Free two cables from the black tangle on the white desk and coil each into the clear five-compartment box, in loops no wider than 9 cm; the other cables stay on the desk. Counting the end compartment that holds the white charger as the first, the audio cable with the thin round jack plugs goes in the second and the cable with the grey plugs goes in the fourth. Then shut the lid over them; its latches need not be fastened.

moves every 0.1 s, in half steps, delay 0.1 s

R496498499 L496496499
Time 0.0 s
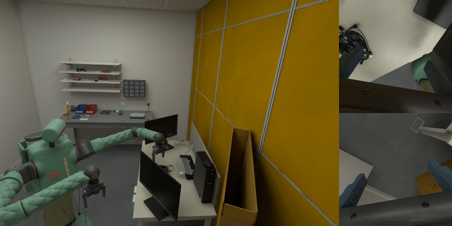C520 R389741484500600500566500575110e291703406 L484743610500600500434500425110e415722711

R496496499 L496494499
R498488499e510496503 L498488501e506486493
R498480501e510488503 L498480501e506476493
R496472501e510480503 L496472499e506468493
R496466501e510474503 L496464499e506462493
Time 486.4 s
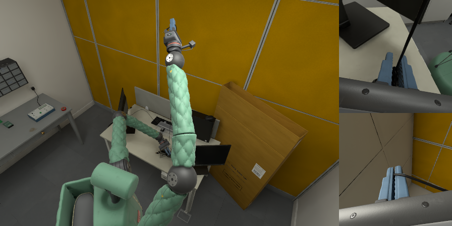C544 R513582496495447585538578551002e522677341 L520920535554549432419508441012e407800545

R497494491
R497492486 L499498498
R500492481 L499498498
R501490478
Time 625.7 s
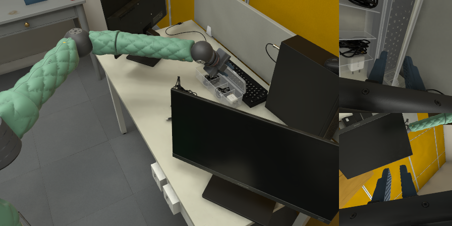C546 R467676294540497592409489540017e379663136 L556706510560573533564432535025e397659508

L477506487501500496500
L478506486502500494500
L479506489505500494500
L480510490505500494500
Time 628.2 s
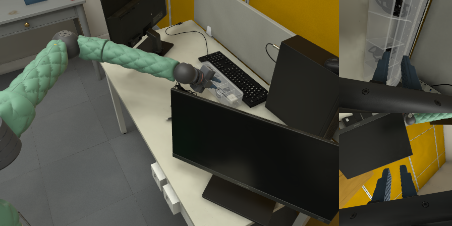C546 R467676294540497592409489540017e379663136 L544718504569562538554421530022e384662510

L495492496
L494492495
L491490495
L489486494
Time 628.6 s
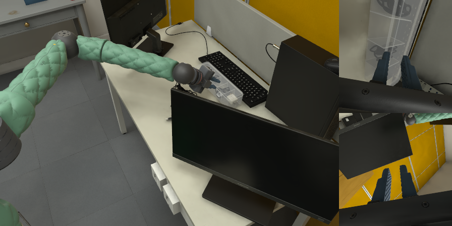C546 R467676294540497592409489540017e379663136 L543718503569562538554421530022e383662510

L488482493499502502500
L486480492498502503500
L483478492498500503500
L483476492498500503500e497504500
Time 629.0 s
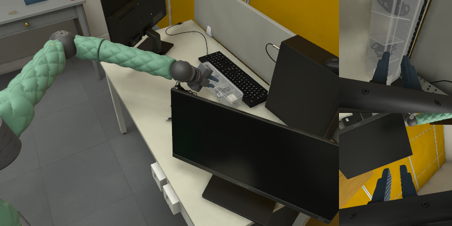C546 R467676294540497592409489540017e379663136 L540714502568563537555423530022e380662510

L489482494e500506500
hold
L498496499
hold
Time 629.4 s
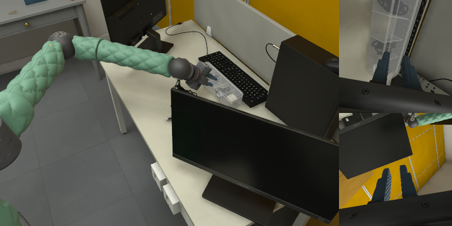C546 R467676294540497592409489540017e379663136 L539712501567564536556423531022e379663510

R497498498500500500540 L497492498500500500506
R497496498500500500540 L488472493
R497496500500500500540 L479450489500500500514
R497498500500500500540 L474438488
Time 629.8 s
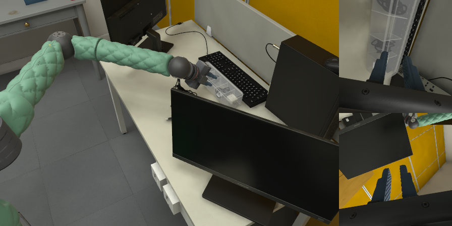C546 R467676294540497592409488540038e379663136 L537708500567564536556423531036e377663511

R496498499500500500540 L474436485499500502524e493506500
R497498498501500498540 L472432484495498509500e497504500
R498498499501500498540 L472428484492498517529e510494500
R498498499500500500540 L471426482490500520500e516494499
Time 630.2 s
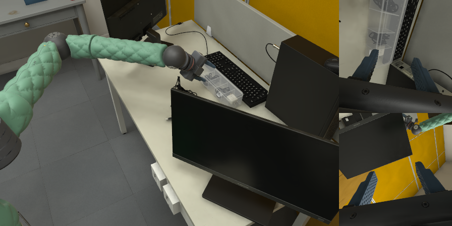C546 R467676294540497592409489540091e379663136 L531694497563570535561428534081e375664511

L471420482489500521529e524494498
L469420484490500520500e530492498
L471428485491500518500e530494498
L480452490493500512500e521494499
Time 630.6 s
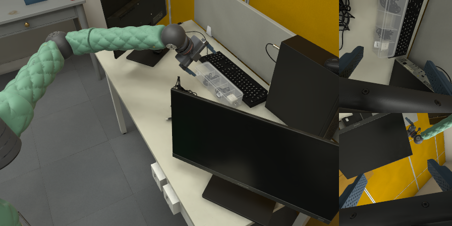C546 R467676294540497592409489539109e379663136 L526680494553579529570439538110e377663511

hold
R497498500
L498496499
hold
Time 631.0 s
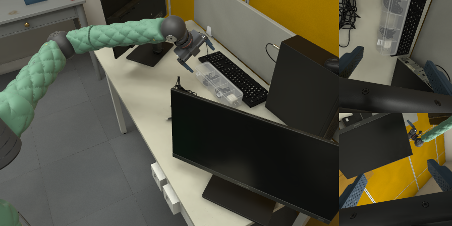C546 R467676294540497592409489540109e379663136 L524676493550582527572443540110e379663510

hold
R497498498
R498498496
hold
hold
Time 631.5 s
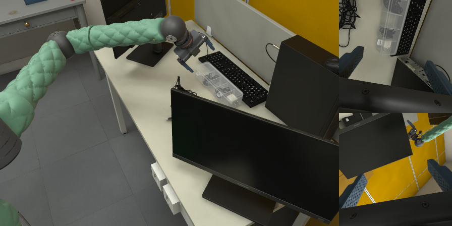C546 R467676293540497592409489540109e379662136 L524676493550582528572443540110e379663510

hold
hold
hold
hold
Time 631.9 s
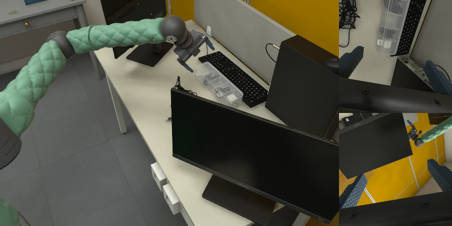C546 R467676293540497592409489540109e379662136 L524676493550582528572443540110e379663510

hold
hold
hold
hold
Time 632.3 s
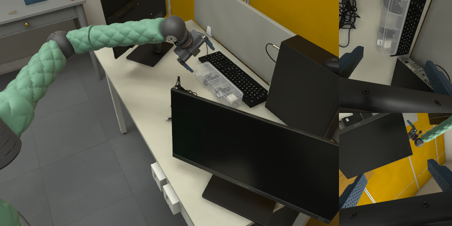C546 R467676293540497592409489540109e379662136 L524676493550582528572443540110e379663510

done
